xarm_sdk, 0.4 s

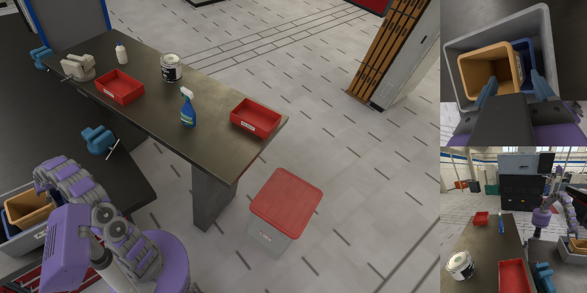R 674 -164 253, 45 -4 -89, -55 -80 -25, 73. Base. Camera -330 268 1528, 16 -62 -76, -94 -32 6
arm.set_servo_cartesian([673.6, -163.9, 253.3, -164.4, -22.4, -40.9])
arm.set_gripper_position(658)
base.move(0.0, 0.0, 0.0)

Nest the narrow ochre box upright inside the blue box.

arm.set_servo_cartesian([643.2, -162.1, 311.6, -164.7, -21.8, -40.7])
arm.set_gripper_position(848)
base.move(-0.1, -0.1, 0.0)
